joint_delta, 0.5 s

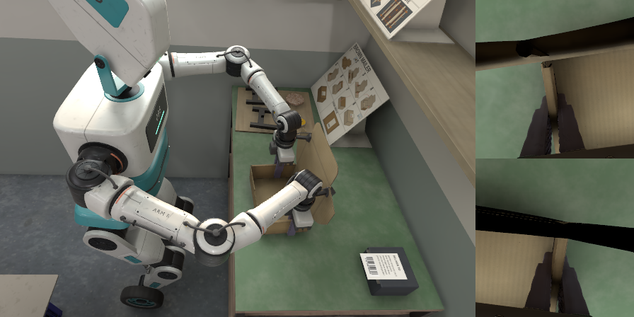R joints 81 23 -86 67 -98 86 -145, 574 -145 15, 2 1 -100, 16 -99 0, 9. L joints 93 17 -104 74 -84 79 -115, 532 82 29, 1 1 -100, 16 -99 -1, 9. Torso joints 306. Base. Camera 372 -629 897, 1 66 -75, 100 6 6

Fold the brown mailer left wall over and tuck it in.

R501501500500499500500496 L498497503494503498497499 B500500500
